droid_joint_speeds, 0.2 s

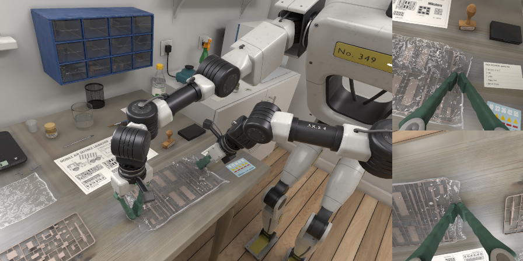R joints 97 5 -5 16 -37 -79 -54, 780 -292 14, 0 0 -100, 100 -3 0, 0. L joints 98 -17 -89 59 -54 -12 -114, 488 -295 35, 0 -53 -85, -100 0 0, 1. Torso joints 393. Camera 1053 112 630, -65 -52 -55, -68 72 12

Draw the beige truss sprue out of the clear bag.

[-0.01, 0.00, -0.01, -0.03, 0.07, 0.04, -0.06, 1.00, 0.00, 0.00, 0.00, -0.01, 0.00, 0.00, 0.00, 1.00, 0.000]
